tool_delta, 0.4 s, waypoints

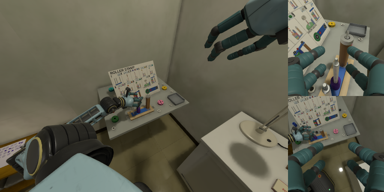R 200 74 264, -11 76 65, 99 0 16, 42, tips 19 -29 131, 19 29 131, -19 29 131, -19 -28 131. L -41 447 483, 62 41 67, 73 0 -68, 37, tips 19 26 131, 19 -27 131, -19 -26 131, -19 26 131. Base. Head 40 41. Camera 606, 0 66 75, 100 0 0

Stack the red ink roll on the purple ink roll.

R500500501500500500499i500500500m500499499r500500500 L560465462500500500504t500502500i500498500m500498500r500502500 B500500500
